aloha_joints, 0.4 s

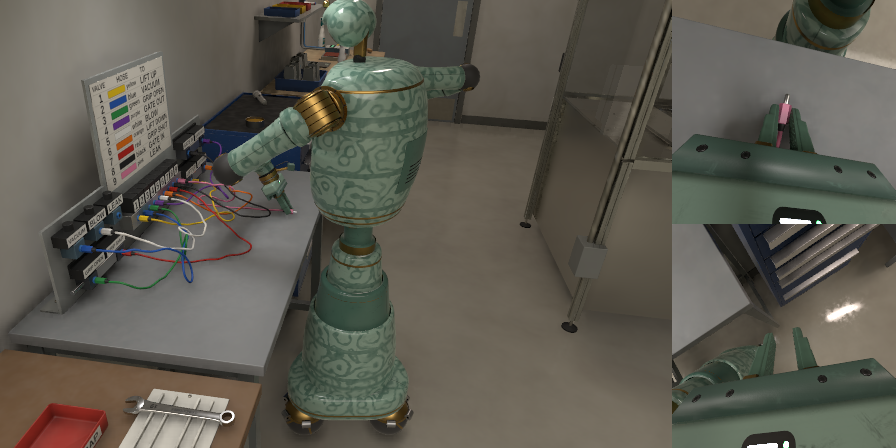R joints 88 138 -118 138 75 -43 17, 190 -482 152, 49 -1 -87, 0 -100 1, 26. L joints 56 19 -91 92 112 -94 -63, 269 15 15, -48 -15 -86, -31 95 0, 16. Torso joints 423. Base. Camera -584 1381 827, 38 -79 -47, -89 -46 5
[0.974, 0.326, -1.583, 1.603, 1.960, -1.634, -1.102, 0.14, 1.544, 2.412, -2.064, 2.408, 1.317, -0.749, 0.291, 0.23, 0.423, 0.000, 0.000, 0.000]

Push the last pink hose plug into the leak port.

[0.999, 0.335, -1.605, 1.731, 1.955, -1.630, -0.981, 0.00, 1.543, 2.412, -2.063, 2.407, 1.317, -0.748, 0.290, 0.23, 0.423, 0.000, 0.000, 0.000]
